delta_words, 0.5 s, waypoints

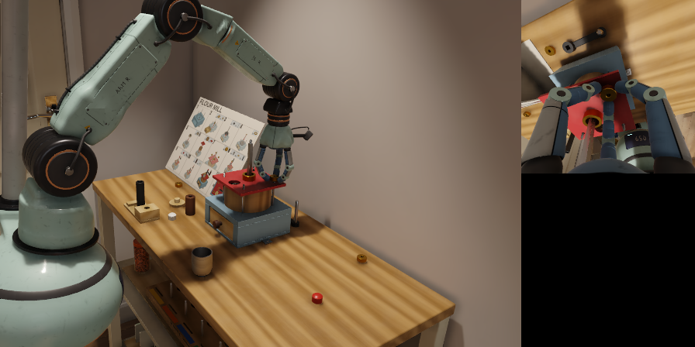R 63 470 1204, 0 100 0, -25 0 -97, 25, tips 0 -20 146, 19 9 146, -18 11 146. Base. Camera 641, 2 36 93, 100 -5 0

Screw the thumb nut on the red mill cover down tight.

R ccw 67 open 6t500496501i502502501m497502501 B500500500
